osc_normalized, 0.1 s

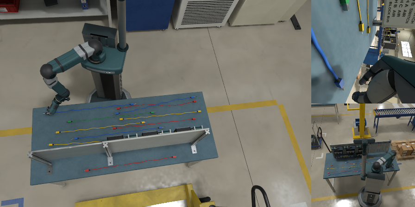R 423 -361 944, 5 -77 -64, 100 6 0, 10, tips 15 29 124, 15 65 125, 6 43 75. Base. Camera 970 397 2802, -38 5 -92, -13 98 11

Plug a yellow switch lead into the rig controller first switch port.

[-0.001, -0.001, -0.064, 0.004, 0.032, 0.015, 0.79, 0.000, 0.000, 0.000, 0.000, 0.000, 0.000, 0.000, 0.000, 0.000, 0.000, 0.000, 0.000]
